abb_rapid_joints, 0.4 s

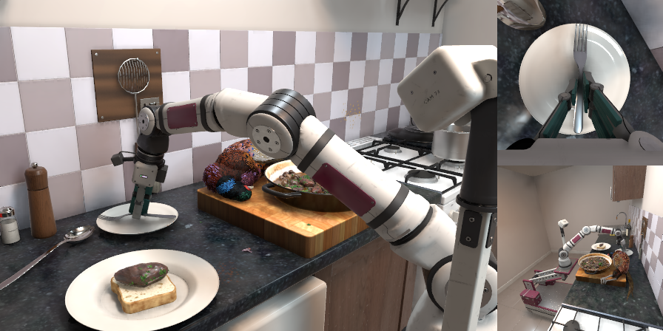R joints -32 49 -32 59 30 61 132, 1028 219 949, 29 11 -95, 74 -65 14, 10. Torso joints 292. Camera 105 703 1370, 70 -65 -29, -68 -73 0
MoveAbsJ [-31.9,48.9,-32.2,59.1,30.4,60.8,132.1], vmax, fine, tool0;
g_MoveTo 9.6;
Set_torso [291.6];

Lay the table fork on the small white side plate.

MoveAbsJ [-31.8,49.0,-32.0,59.1,30.4,60.8,131.7], vmax, fine, tool0;
g_MoveTo 36.9;
